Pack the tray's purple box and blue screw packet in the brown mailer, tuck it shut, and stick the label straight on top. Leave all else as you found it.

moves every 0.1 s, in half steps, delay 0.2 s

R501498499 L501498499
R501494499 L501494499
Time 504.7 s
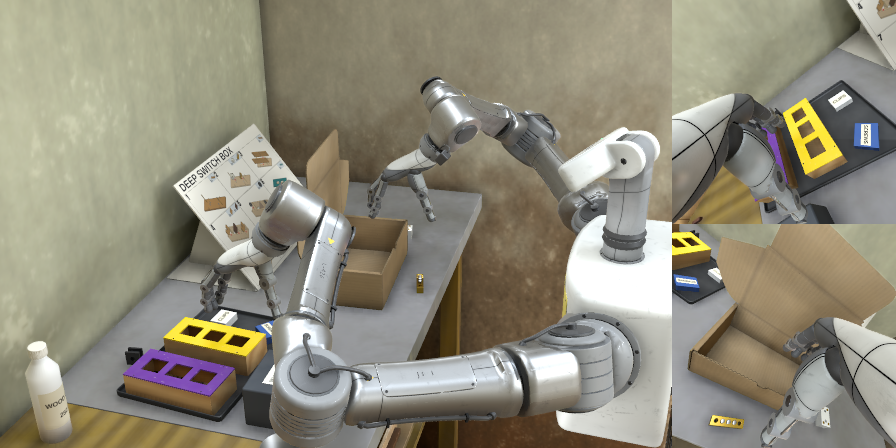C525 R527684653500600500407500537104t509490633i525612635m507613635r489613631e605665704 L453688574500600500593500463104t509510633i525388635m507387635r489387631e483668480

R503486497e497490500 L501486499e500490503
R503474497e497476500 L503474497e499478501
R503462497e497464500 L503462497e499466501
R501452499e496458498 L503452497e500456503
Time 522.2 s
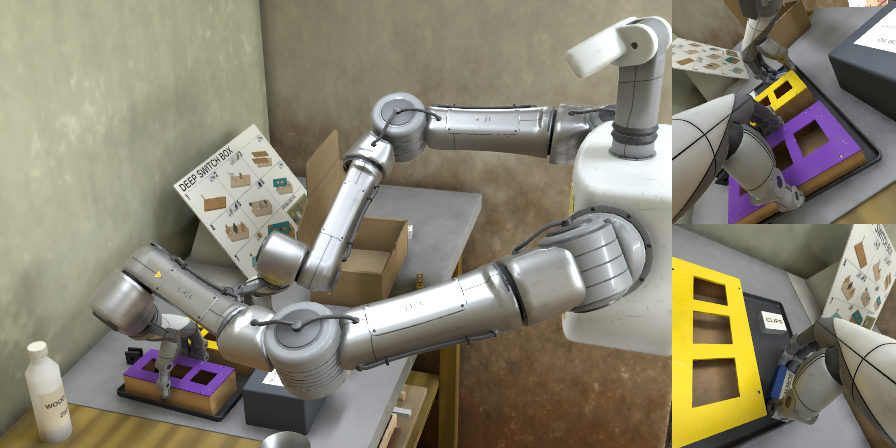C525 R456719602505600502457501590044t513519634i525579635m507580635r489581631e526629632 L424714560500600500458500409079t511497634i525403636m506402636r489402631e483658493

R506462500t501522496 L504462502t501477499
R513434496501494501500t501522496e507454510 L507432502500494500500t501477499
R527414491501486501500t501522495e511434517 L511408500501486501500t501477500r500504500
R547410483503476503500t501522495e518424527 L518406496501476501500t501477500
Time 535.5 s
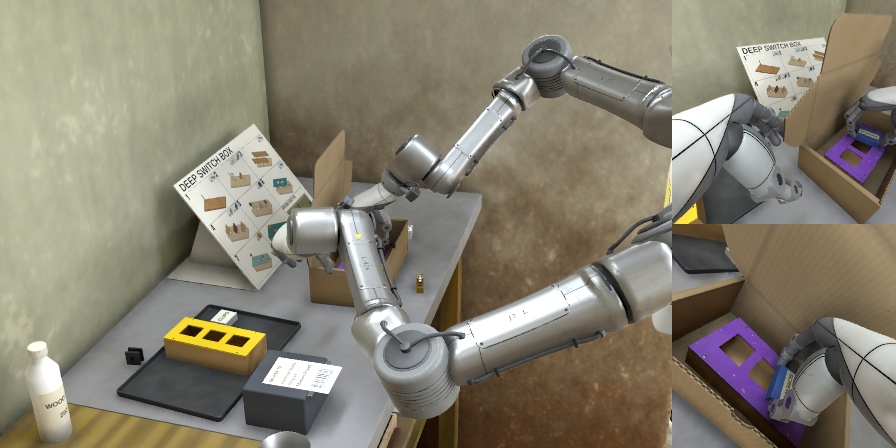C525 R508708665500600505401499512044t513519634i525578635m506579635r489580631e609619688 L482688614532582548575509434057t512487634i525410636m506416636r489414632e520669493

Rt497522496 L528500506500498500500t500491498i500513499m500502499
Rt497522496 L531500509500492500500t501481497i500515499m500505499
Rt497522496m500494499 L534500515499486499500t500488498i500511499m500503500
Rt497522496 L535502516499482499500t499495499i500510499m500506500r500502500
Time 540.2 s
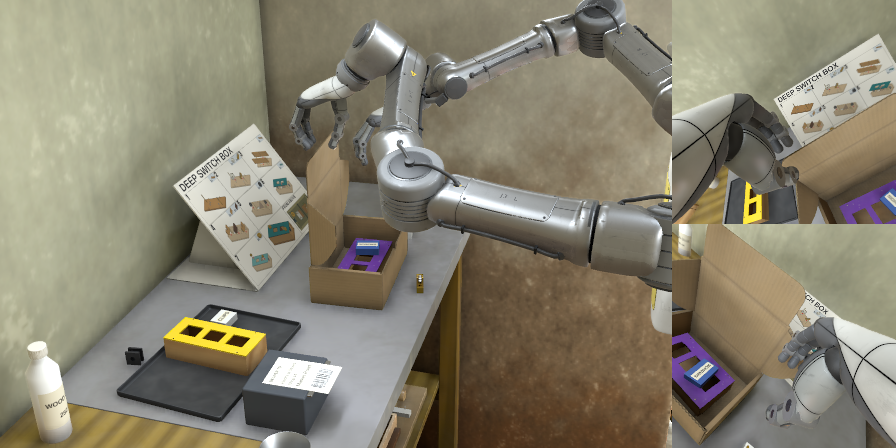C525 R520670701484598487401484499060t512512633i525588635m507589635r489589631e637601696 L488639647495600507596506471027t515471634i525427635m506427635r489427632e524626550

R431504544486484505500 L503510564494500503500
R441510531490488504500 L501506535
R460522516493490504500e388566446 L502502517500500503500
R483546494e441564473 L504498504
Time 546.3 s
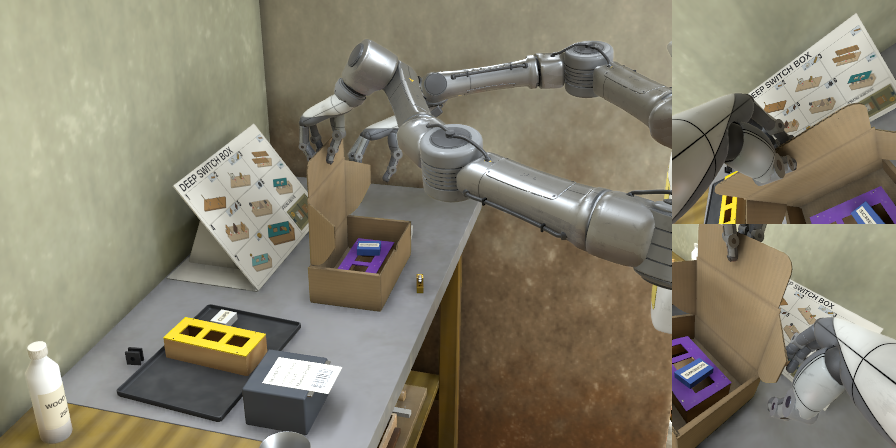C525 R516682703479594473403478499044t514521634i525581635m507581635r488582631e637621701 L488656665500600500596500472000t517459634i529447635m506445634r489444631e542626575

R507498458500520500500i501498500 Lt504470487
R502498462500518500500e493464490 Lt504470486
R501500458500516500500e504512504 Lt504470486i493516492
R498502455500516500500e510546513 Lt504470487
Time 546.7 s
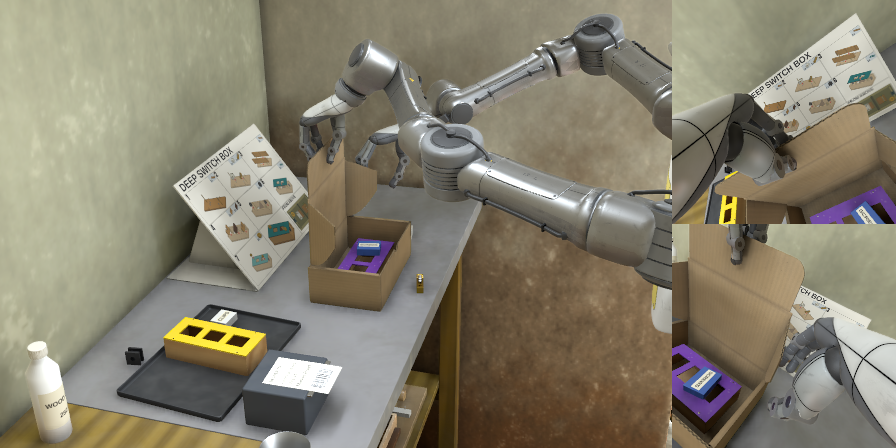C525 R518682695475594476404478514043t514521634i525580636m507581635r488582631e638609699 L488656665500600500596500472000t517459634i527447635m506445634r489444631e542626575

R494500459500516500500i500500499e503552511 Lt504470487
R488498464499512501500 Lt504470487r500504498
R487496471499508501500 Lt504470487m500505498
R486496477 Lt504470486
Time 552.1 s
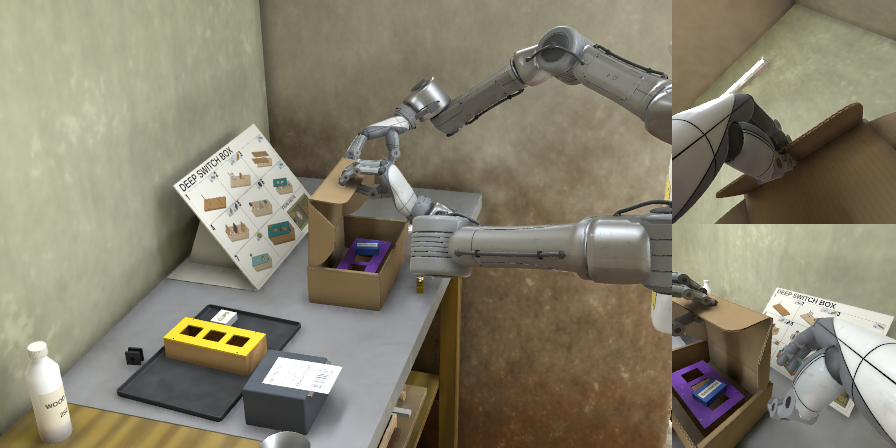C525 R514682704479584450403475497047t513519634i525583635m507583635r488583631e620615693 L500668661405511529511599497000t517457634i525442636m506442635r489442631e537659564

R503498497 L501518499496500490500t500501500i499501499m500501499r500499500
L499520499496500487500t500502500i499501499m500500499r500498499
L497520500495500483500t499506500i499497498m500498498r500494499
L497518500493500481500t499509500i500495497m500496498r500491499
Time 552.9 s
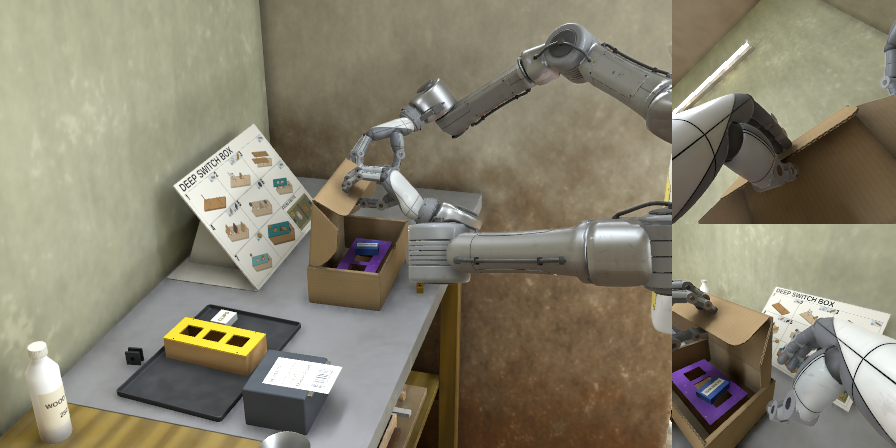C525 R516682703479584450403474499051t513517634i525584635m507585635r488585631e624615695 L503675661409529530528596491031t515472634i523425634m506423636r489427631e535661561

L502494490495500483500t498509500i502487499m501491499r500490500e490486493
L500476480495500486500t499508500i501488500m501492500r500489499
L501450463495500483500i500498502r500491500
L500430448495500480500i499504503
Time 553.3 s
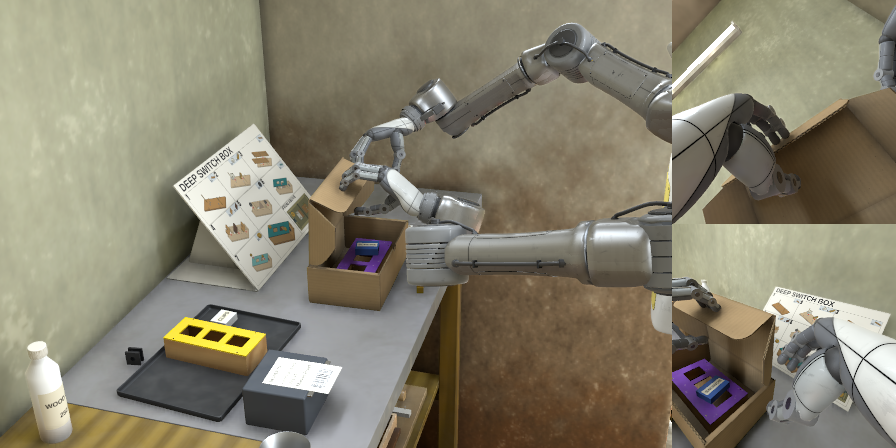C525 R517682704479584450403474499051t513517634i525584635m507585635r488585631e624614695 L503676660413541528539591487058t513483634i526409633m507409633r489412631e533658559

L489432425496500484500m499501501r500499500e452458438
L478452408500502492500m499504502r500504500e450468418
L468474397501504499500m499505501r500505500e453486404
L462484393503504503500e459492396
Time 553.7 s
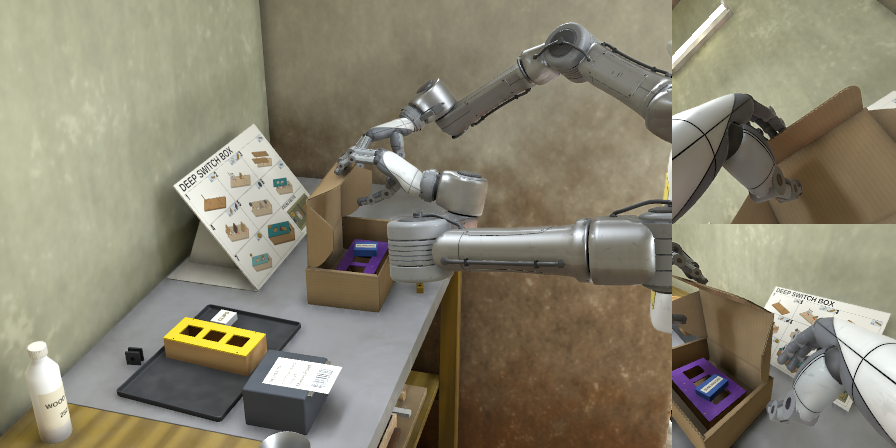C525 R516682703479584450403474499051t513517634i525584635m507585635r488585631e624614695 L502665651418551527549586484063t512487634i525410635m507406634r489406631e526652550

L459490393504504504500m500502500e464492390
L459492393504504504500e472488389
L450506410504502504500e481496402
L441518435504502504500e491502423
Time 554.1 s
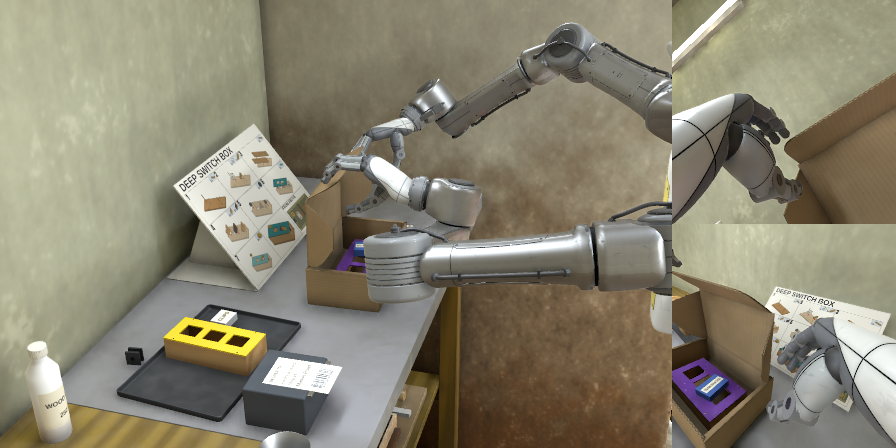C525 R516682703479584450403475499051t513517634i525584635m507585635r488585631e624615695 L494661627419550532547587484060t512487634i525411636m507411635r489411631e515648522

R504500490500504500500 L451528483e499512473
R509500480500508500500e521502510 L477530531e505518528
R515500464500518500500e548500518 L507526562e511522564
R520500448500528500500 L524516571e515522574
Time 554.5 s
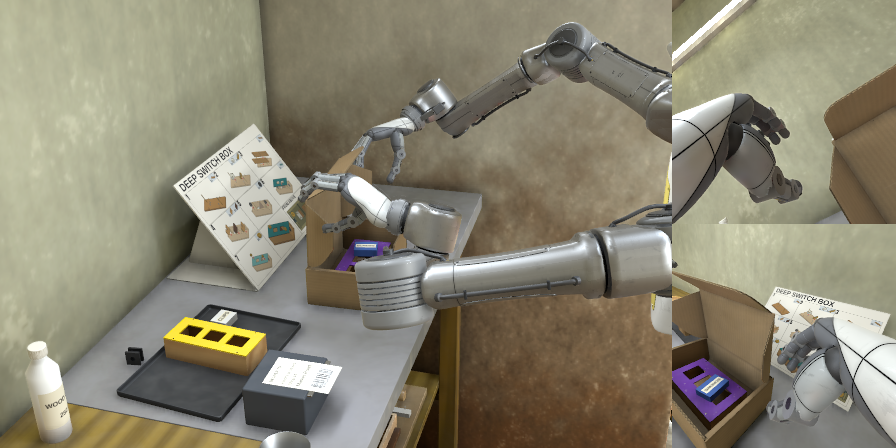C525 R517682703478584450403475500051t513517634i525584635m507585635r488585631e625614695 L484664617419548534545588485060t512487634i525411636m507411635r489411631e514648512

R514496437501532501500 L530510563e517516570
R504496432501532501500 L526512550
R498498452500522500500 L515518530
R498500477500510500500 L504522513
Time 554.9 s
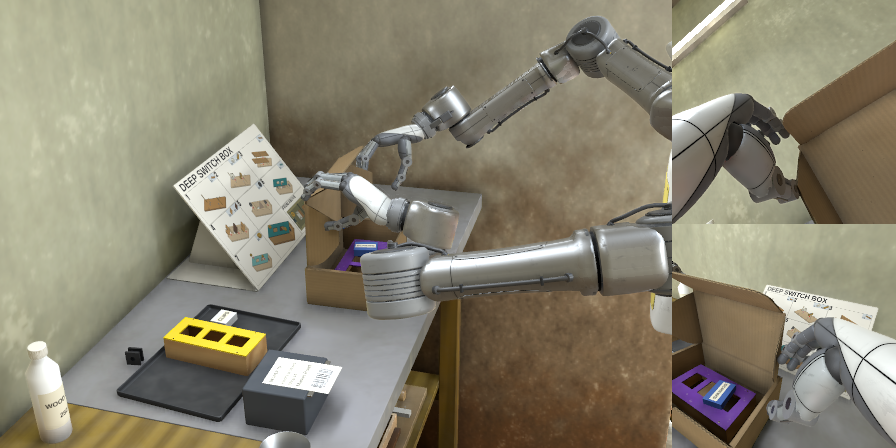C525 R519682694469584455405474516051t513517634i525585635m507585635r488585631e638613700 L487668631419548533545588485059t512487634i525411636m507411635r489411631e516652526

R499498493 L499516501
R500500497500500500500 L501510499i500503500
Lt500498500i500501500m500501500r500502500
Lt500493500i500504500m500502500r500504500
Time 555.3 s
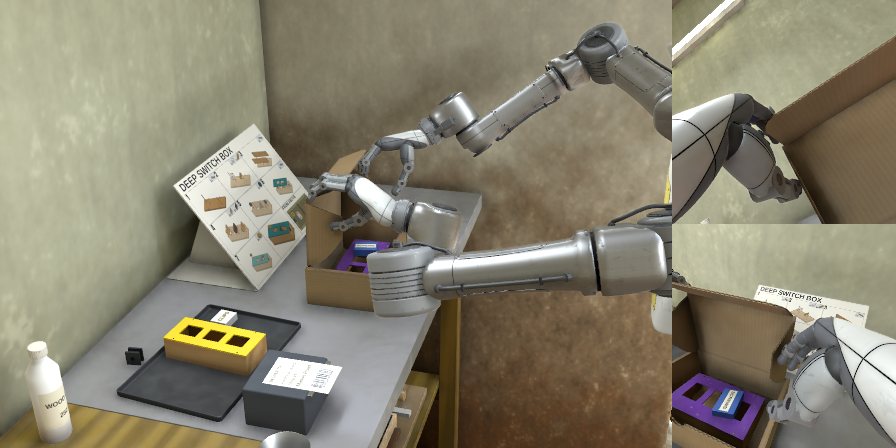C525 R518682688465584458407474526051t513517634i525585635m507585635r488585631e643617701 L488672635418547533545588485061t513486634i525408636m506410635r489411631e518655530

Lt501489499i500506500m500504500
R503500494 L506506497501500501500t500490499
R507504490 L514510495501500504500t500495499i500505500m500503500
R513508488 L523514492501502507500t499501500i500503500
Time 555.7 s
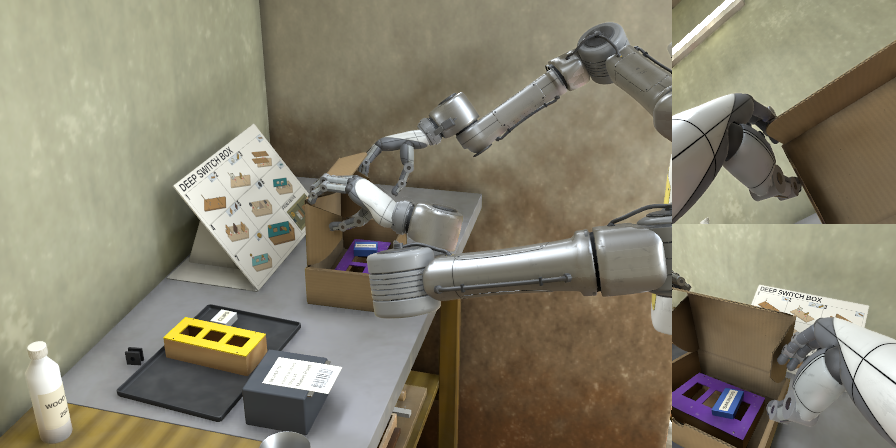C525 R518682688465584458407474526051t513517634i525585635m507585635r488585631e643617702 L489672635418547534545588486055t514480634i525409636m506410635r489414631e518656531

R516512488 L529516489503502509500t499503500i500502500m500501500e504512504
R517514489 L530518488504500510500t499504500
R519516491 L530518491504500513500t499504500i500502500
R519520491 L531522489504500513500t499504500i500502500
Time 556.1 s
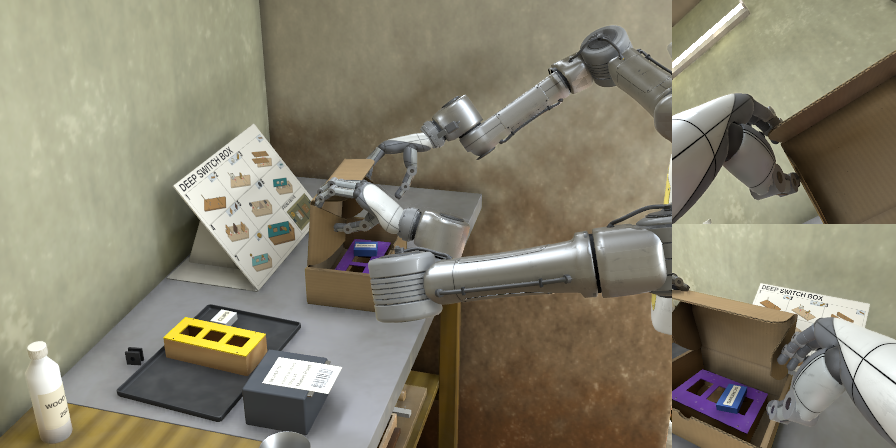C525 R521684687465584458407474526051t513517634i525585635m507585635r488585631e645620702 L493674634416542535540591487054t514479634i525408636m506409635r489414631e519658531

R519522491 L533524488504500513500i500502500
R519522491 L533526488503500511500m501502500
R519522491 L533526488503500509500t500498500i500505500m501504500
R516522493 L534524487500502500500t500493500i500507500m501506499e513540493
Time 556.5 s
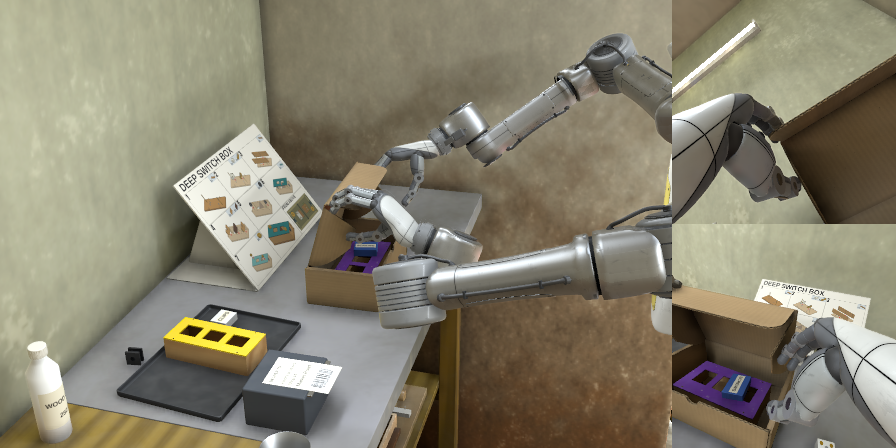C525 R525689685465584458407474526051t513517634i525585635m507585635r488585631e650626704 L499678632412531536530595491061t513484634i525406635m506407636r489414631e521663533

R514522498 L533520488496502493500t500495500m500505499e516550488
R514522503 L530518488496500490500t500497500i500506500e516550485
R515520510 L526518489496500490500t499499500e514540489
R512518513 L521516491497500491500t499500500i500503500e512530492
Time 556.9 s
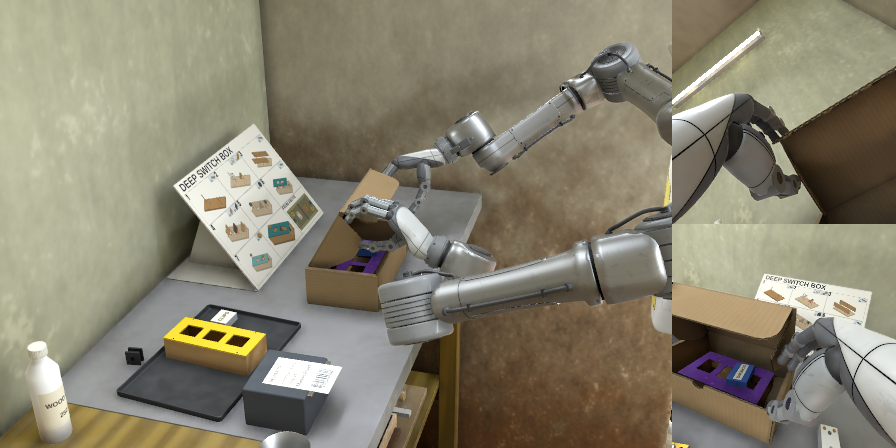C525 R528694685465584458407474526051t513517634i525584635m507585635r488585631e653630704 L506682630412532536530595490056t514480634i525408635m506408635r489414631e524672531

R511514512 L517514492499500493500t499501500i500502500e510526493
R506508506 L510510493t499507500i500502500m501504500r500496500e507518496
Li500503500e503508497
L500502497m500505501r500497500
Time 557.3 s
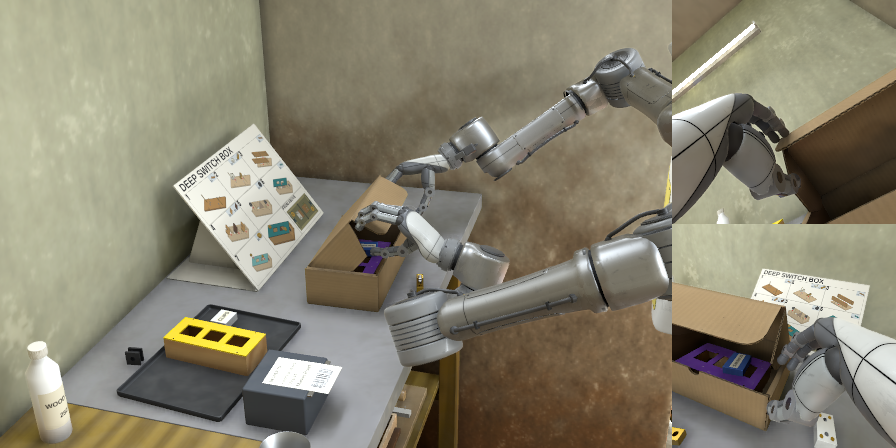C525 R530697687465584458407474526051t513517634i525585635m507585635r488585631e654632705 L510685628414536535535593489055t514480634i525409635m506408635r489414631e526676530

Li500504500m500506501
hold
R501486504 Lm500507500
R503472511 Li500503500m500507499
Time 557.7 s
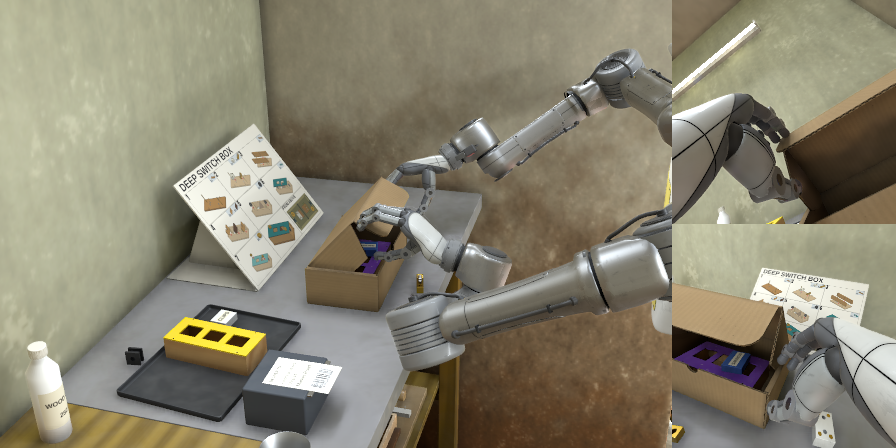C525 R530698688465584458407474526051t513517634i525585635m507585635r488585631e654633705 L511685628414536535535593489061t513487634i525410636m506408636r489411631e526677529

R498442516506502500500
R495416515511506500500
R491396508520508500500 Lm500506499
R489390500525510501500
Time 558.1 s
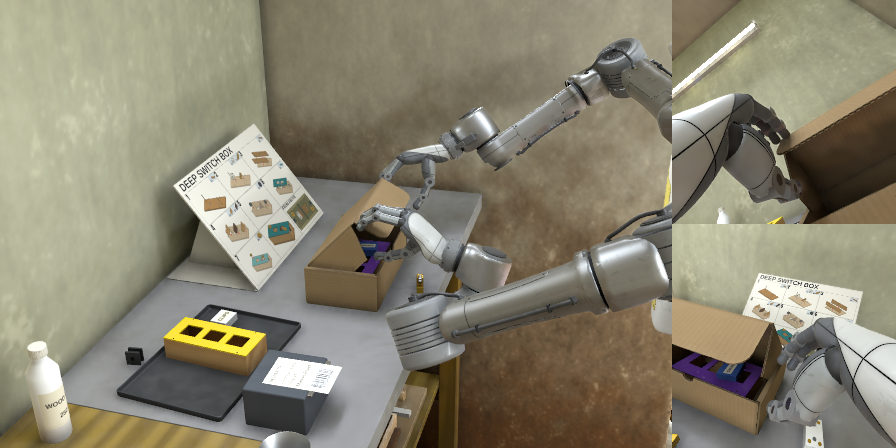C525 R530690691464585460407473527051t513517634i525585635m507585635r488585631e654627704 L511685628414536535535593489059t512487634i525412636m506410636r489411631e526677529

R482394481528512501500
R478404460531514501500 Li500500499
R472436430531512501500e461458485 Lm500506499
R467470404530510499500e437476486 Li500499500
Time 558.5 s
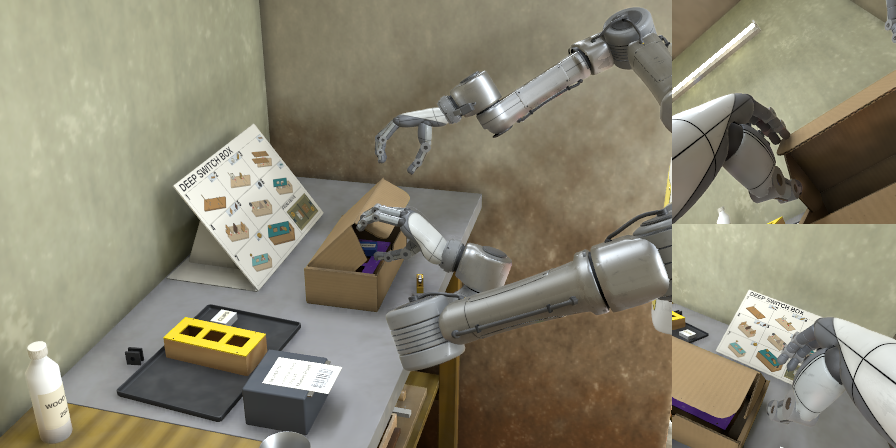C525 R527668690461590479410468529051t513517634i525585635m507585635r488585631e655610702 L511685628414536535535593489058t512487634i525413635m506411635r489411631e526677529

R463494392527510499500e418490484
R464502387524510499500
R467514393521508499500 Li500499500
R473528405518506499500
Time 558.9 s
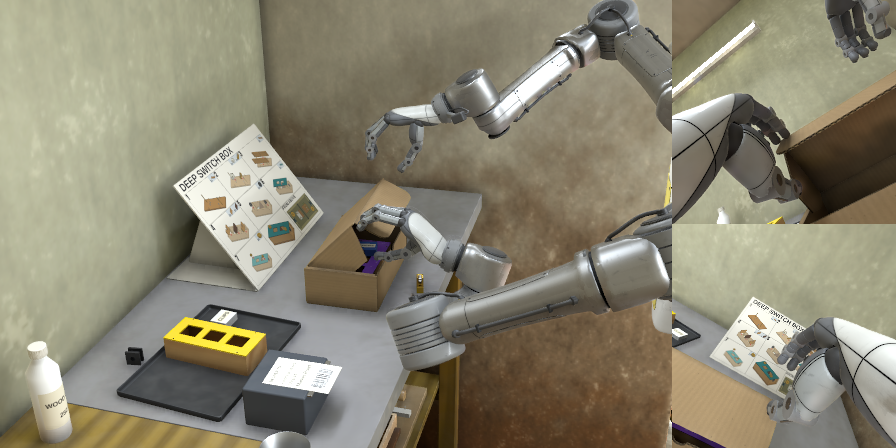C525 R520663672460592501412462529051t513517634i525585635m507585635r488585631e644603699 L511685628414536535535593489059t512487634i525412635m507411635r489411631e526677529

R479546429513504499500e420518477
R487558452 Lm500505500
R494554473 L506494494e503510492
R497542489 L510484490e506520483
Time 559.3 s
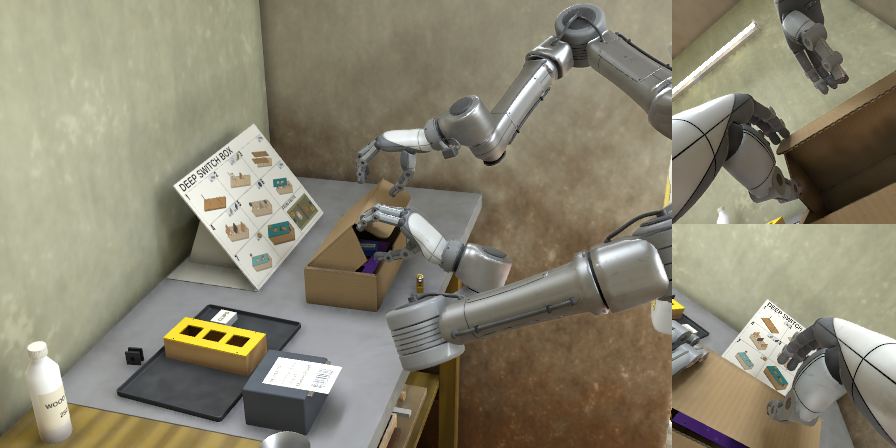C525 R515671655461591513413459528051t513517634i525585635m507585635r488585631e623607693 L511685628414536535535593489059t512487634i525411635m507412635r489411631e526677530

R502520496 L505478468e498514466
R503508497 L493478440500500500500m500497500
Rt500499501 L482482420m500495500
L474486414e478484416
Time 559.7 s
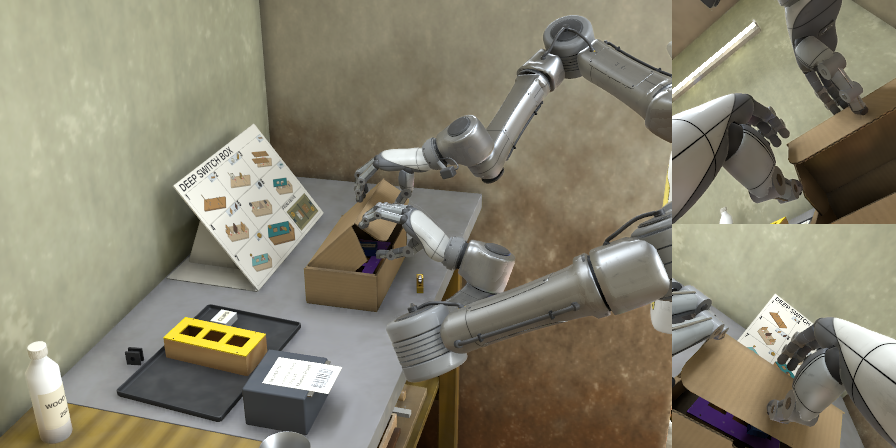C525 R514677654461591513413459528051t513517634i525585635m507585635r488585631e621611693 L512682624414537535536593488057t512487634i525411635m507416635r489411631e527680526

L476488429e483482430
L484492452e490488452
L494496476e495494477
hold
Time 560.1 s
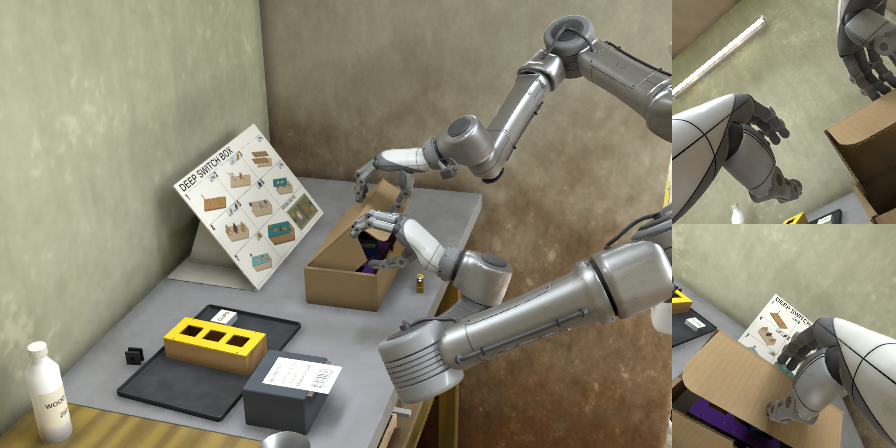C525 R514677653462591513413460528052t513516634i525585635m507585635r488585631e621611693 L507680608414537535536593488059t512487634i525411635m507411635r489411631e522677508

hold
hold
Rt500501500
hold
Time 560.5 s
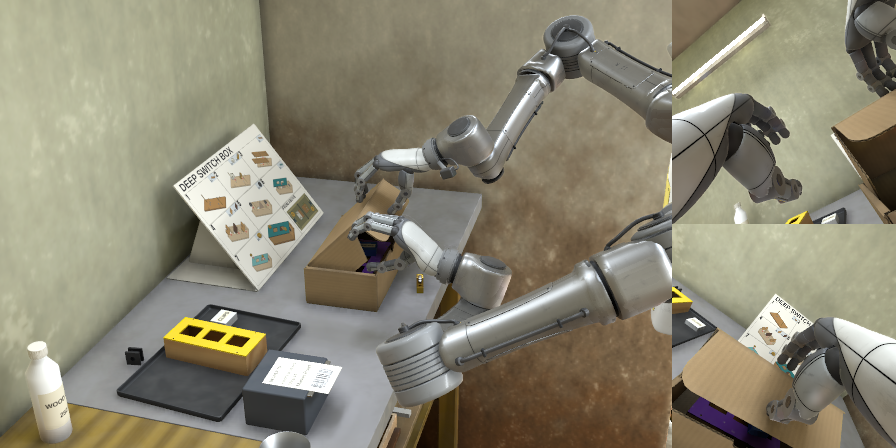C525 R514677653462591513413460528052t513516634i525585635m507585635r488585631e621611693 L506680607414537535535593488059t512487634i525411635m507411635r489411631e522676508

Rt500501499
L501498501
hold
L501498501
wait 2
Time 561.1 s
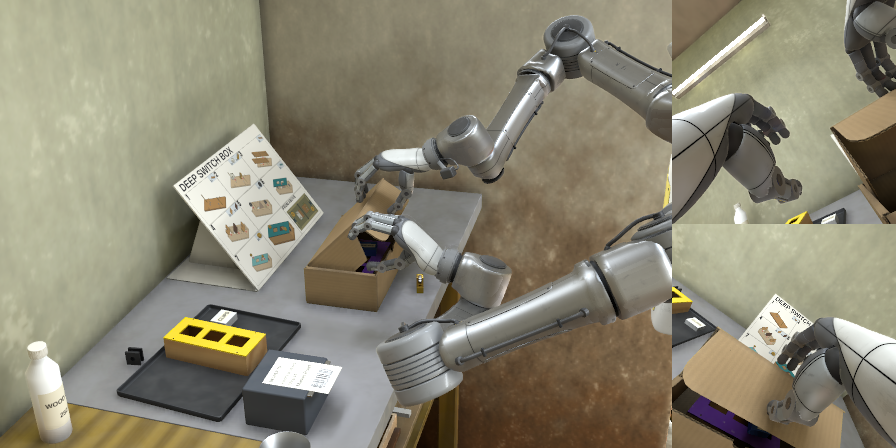C525 R514677653462591513413460528051t513517633i525585635m507585635r488585631e621611693 L506680608414537535535593488059t512487634i525411635m507411635r489411631e522676508

L494498500497500494500t500498500i500502500m500501500r500502500
Rt500500501 L483498502496502487500t501495500i500505500m500505500r500505500
L469496505495502477500
L457496507492502469500t501496500i500505500m500505500r500505500
L453494509491504464500t501496500i500505500m500505500r500505500e486468486
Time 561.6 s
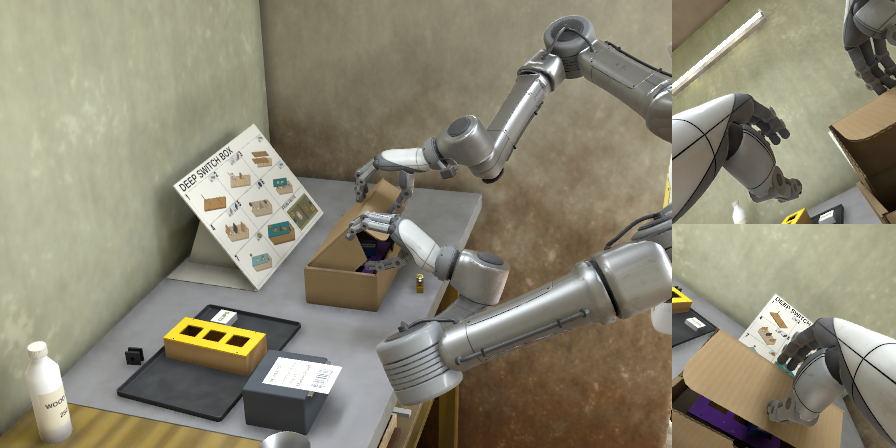C525 R514677653462591513413460528051t513517634i525585635m507585635r488585631e621611693 L504680608417543535541590486053t513484634i525414635m507414635r489414631e521675507

L449494510491504462500i500505500r500505500e485462487
L449492510491504462500t501497500i500504500m500504500r500505500e485460490
L447494511490504460500t501497500i500504500m500504500r500505500
L447498514488506462500t501496500i500504500m500504500r500505500
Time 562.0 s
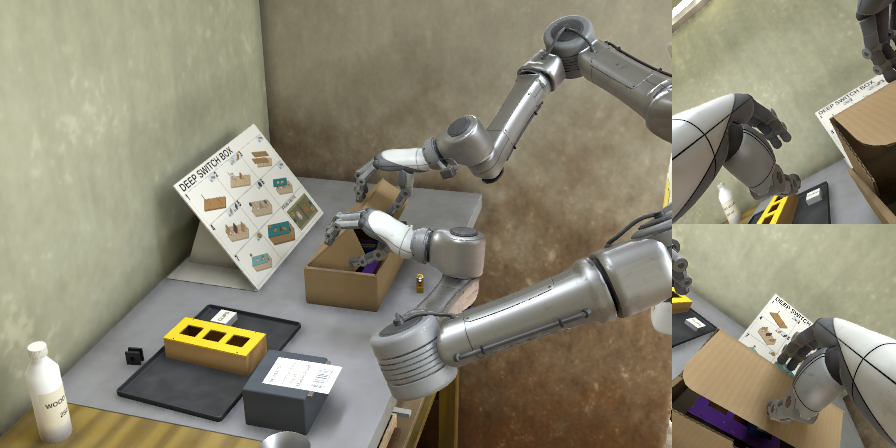C525 R514677653462591513413460528051t513517634i525585635m507585635r488585631e621611693 L495680610429563533560578481044t514480634i525420635m507420635r489419631e519670505

L449498519487508463500t501496500i500504500m500504500r500505500
L450504523488510464500t501496500i500504500m500504500r500505500
Rt500499499 L453506531487512466500t501496500i500504500m500504500r500505500e488456517
L457514539485516467500t501496500i500504500m500504500r500505500e489456527
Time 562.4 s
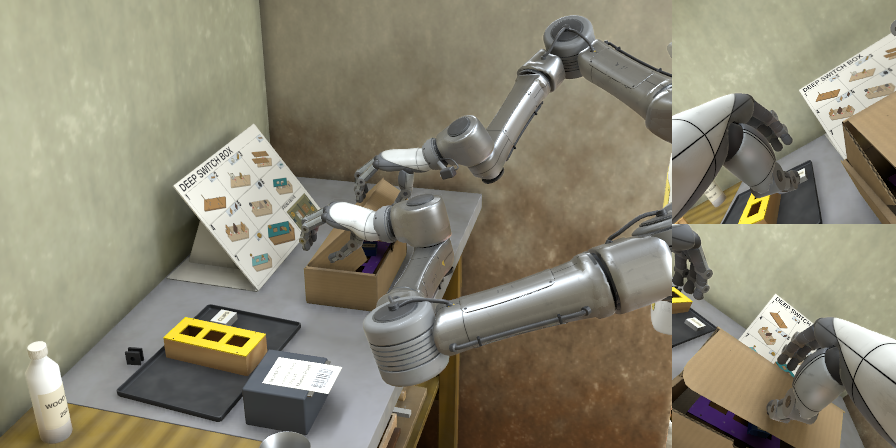C525 R514677653462591513413460528051t513517634i525585635m507585635r488585631e621611693 L484681614454584529579554471033t514475634i525425635m507425635r489427631e516661505

L461518546484522471500i500504500m500504500r500505500e493464537
L468526553485528476500t501496500i500504500m500504500r500505500e497474547
L473530559486530480500i500504500m500504500r500505500e500474555
L479534565486532483500t501496500i500504500m500504500r500505500e504474565
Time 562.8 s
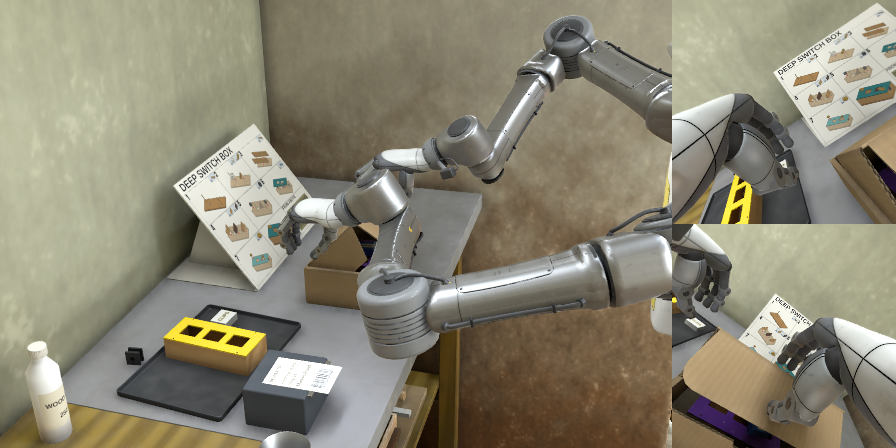C525 R514677653462591513413459528051t513517633i525585635m507585635r488585631e621611693 L476685621475594523584533458025t515471634i525430635m507430635r489432631e515654509

Rt500499501 L480536566486534486500t501496500i500504500m500504500r500505500
L483536566488534487500i500505500m500505500r500505500
L487536565488534487500t501496500i500505500m500505500r500505500
L498534565489536488500i500505500m500505500r500505500
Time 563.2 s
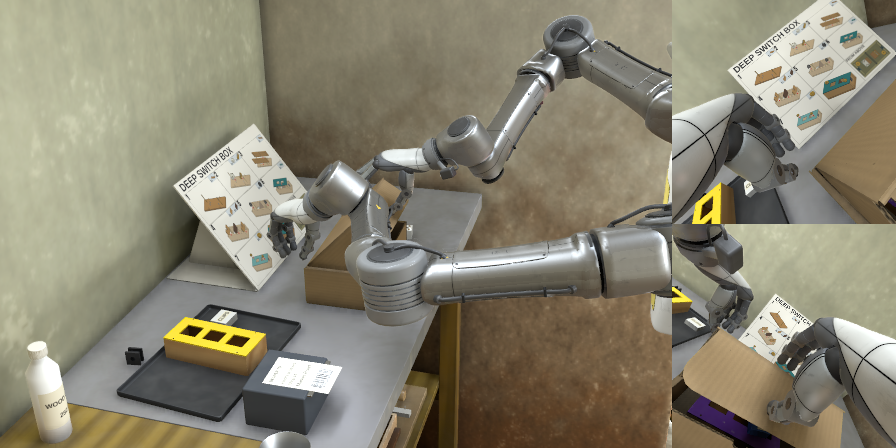C525 R514677653462591513413459528051t513517634i525585635m507585635r488585631e621611693 L472693634493598516575516436015t516467634i525435635m507435635r489439631e515649522

L513532565490536493500t501496500i500505500m500505500r500503500
L527530560493536496500t501497500i500505500m500505500
L534526550494532497500t501496501i500504500m500504500
R499504499 L533516529497522500500
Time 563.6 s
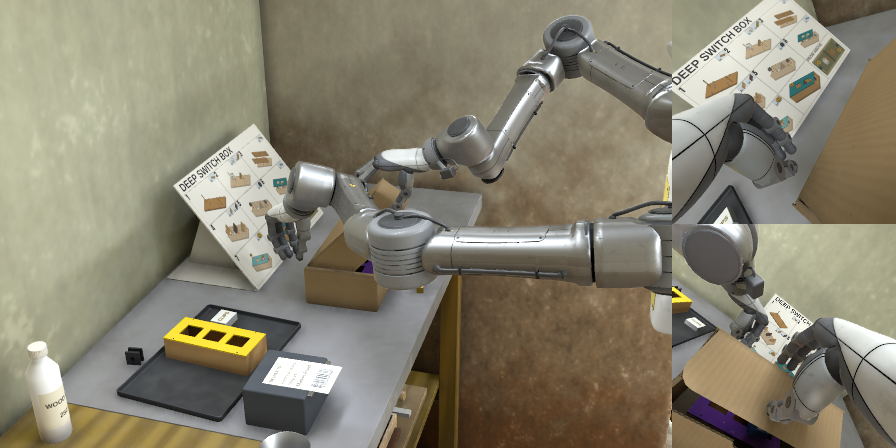C525 R514677653462591513413460528052t513517634i525585635m507585635r488585631e621611693 L472702649506600507555503417004t517462634i525442636m507442635r489445631e523646547

R494508500500502500500 L528508509499512501500t501496500
R492514500 L516502496i500501500
R489518500501502499500t500501500 Lt501491497i499505498m500503499
R483526505497502491500 Lt502482493i497511495m499506497
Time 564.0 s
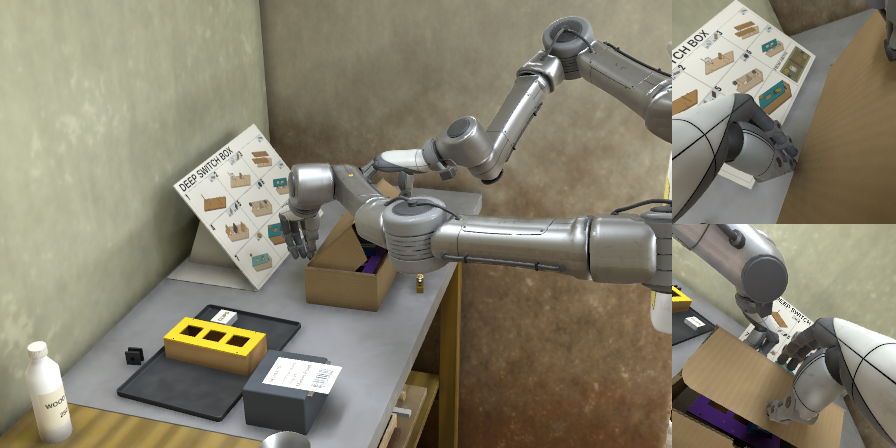C525 R514678654462592513413460529052t513516634i525585635m507585635r488585631e620611693 L478705655508600504543500410000t517458635i525445636m507445635r489445631e526647552

R477532508495500483500 Lt503473487i496516492m499508495
R474532508492500474500 Lt502480491i497512495m500505497
R479532504492500474500e462480472 Lt502491496i499507497m500501499
R492528500497500491500 Lt500501500i501503499m500498501
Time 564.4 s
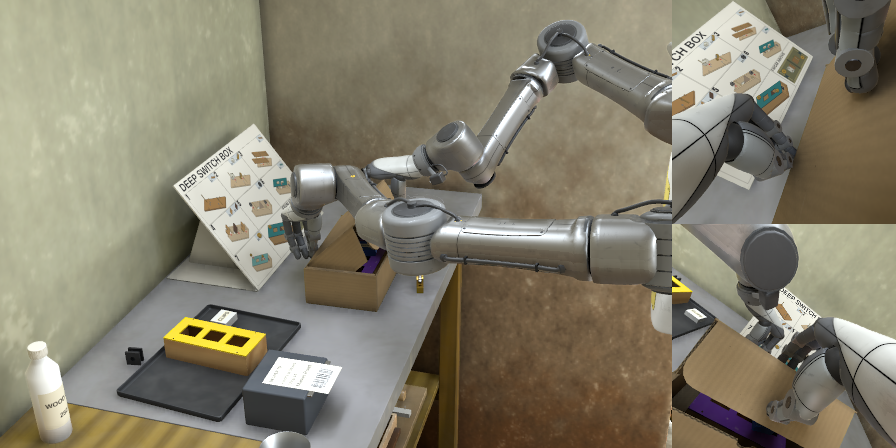C525 R510684655470595511410469530052t513516634i525585635m507585635r488585631e615611690 L478705655507600504542500409000t518453633i523444635m506448633r489445631e526647552

R507528496504500513500 Lt500502500i500502499m500499501
R519530493509500527500i500499500r500499500
R523530492511500534500t501507499i500497500m500499500r500495500 Lt501497498i499505498m500501499
R521528491511500534500t501509499i499496500m500498500r500494500e511574517 Lt503485494i498511496m500505498
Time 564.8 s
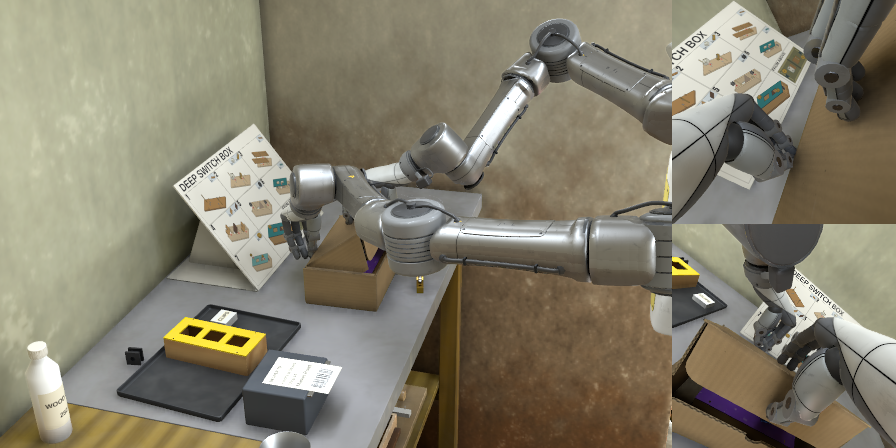C525 R509690655473596510409471531054t513514634i525585635m507585635r488585631e615616691 L478705655508600504543500409000t518454633i525444636m506446634r489445631e526647552

R519524491509500530500t500508499e508564512 Lt505475487i496516492m499507496
R514514492507500519500t500506499i499494499m500496499r500499500e504546504 Lt504483492i497511495m500505498
R507506493t500506499 Lt502493496i498506497m500501499
Rt500506500 L502496496500500500500t500503500i500502499m500498501
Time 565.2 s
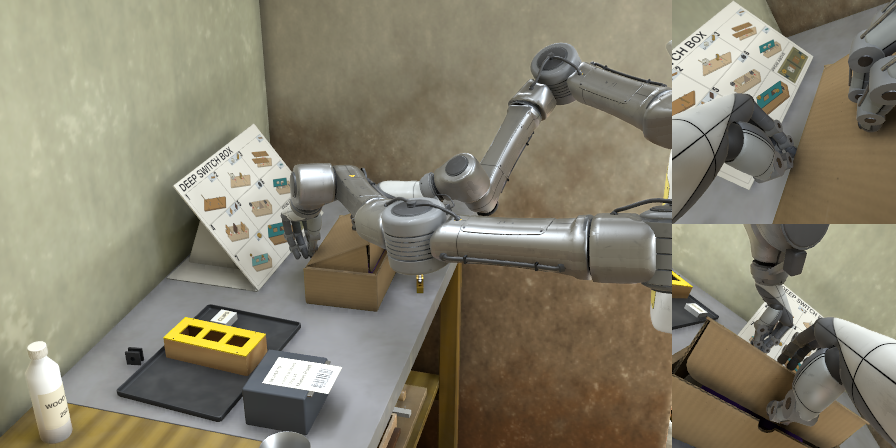C525 R512695655454587516417451528052t513517634i525585636m507585636r488582631e617628694 L478705655508600504543500409000t518452632i525445635m506449633r489445631e526647552

Rt500505500i500496500 Lt499505501i500501500m500498501
Rt500505500i500497500m500497500 Li500500501
Rt500503500m500498500
Rt500503500i500498500 Li500501500
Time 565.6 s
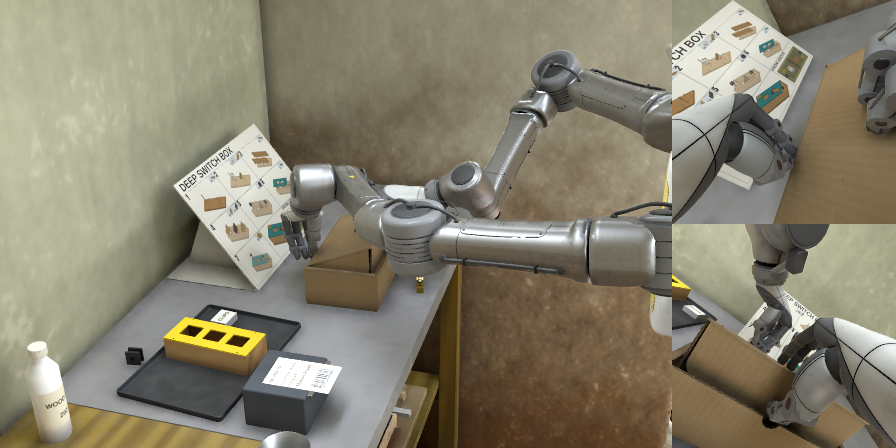C525 R513696654453586517418450528052t513516634i525584635m507584635r488582631e617629694 L478705655508600504542500409000t518455632i526444636m506448634r489445631e526647552

Rt500502500 L504498493i499502499
Rt500503500 Lt500501501
Rt500503500 Lt501496499i499504498m500501500
Rt500505500i500497500 Lt503485494i498510495m500504498
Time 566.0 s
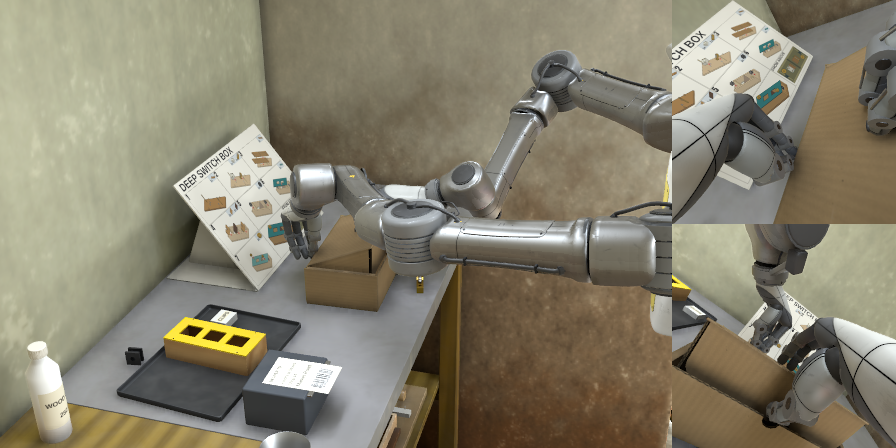C525 R513696654453586517418450528053t513515634i525584636m507584635r488582631e617629694 L478705655508600504542500409000t518456632i526445636m506447634r489445631e525647551

Rt500506500 Lt505476488i496516492m499507496
Rt500506500 Lt503484492i497511495m499504497
R504498499497498494500t500503500i500498500m500499500 L500488492t502489495i496507497m500502499r500499500
R510496499495496483500t500499500i500500499m500499500 L498476486503496503500t499503500i496497500m501493501r500493500e490486490
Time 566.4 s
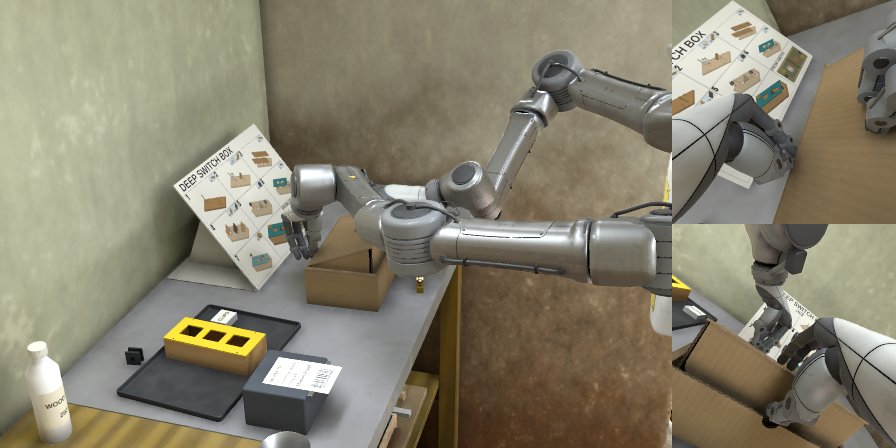C525 R513695654453586517418450528053t513515634i525584636m507584635r488582631e617629694 L478705655508600504542500409000t519450630i529447634m506449633r489445631e525648551

R514494498492496474500i500501500m500501500r500501500 L492454474506490506500t497517503i500487502m501487502r500488500
R511496497492498472500r500501500 L487430457507486510500t496522503i500483502m500482503r500491499
R507498496491500473500t500501500 L486424436510482513500t497517503i500487501m500487502r500492500
R504500496491500473500 L492438414512478516500r500495500
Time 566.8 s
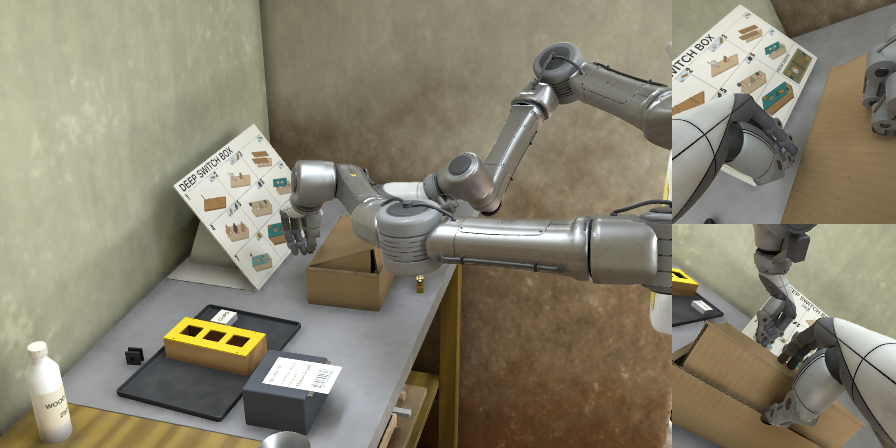C525 R514695654461591513413459528058t512512634i525586636m507587636r488582631e618623694 L477701653505600505545502411000t518454631i526441636m506443634r489438631e523645546

R502502496492500474500t500501500 L501460397514476517500t500501501i499500499
R502504496494500476500m500497500e475460477 L508474390514476517500
R503506497494500476500m500496500 L514482387512478516500t500499500
R503508497493500479500 L521488389512478516500t500499500
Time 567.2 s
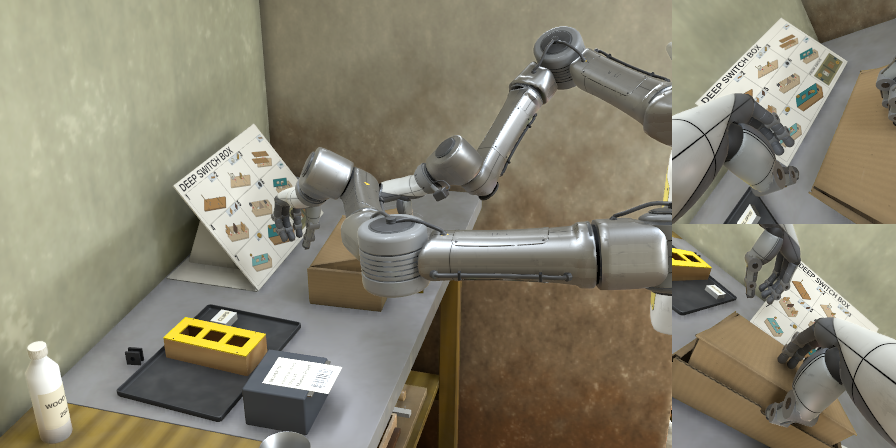C525 R516696654479598506407478529058t512513634i525587636m507588636r488583631e616615691 L474688637492599513557515420025t515471634i526428636m506430636r489430631e514642523

R503510497495502480500m500495499 L529492392511476517500t500499500
R503512500495502483500 L536498393511476517500i499501500
R501512501496500487500 L544502395510476516500t500499500e518534411
R501512501497500489500m500501500 L549508398510478516500t500499500e522534418
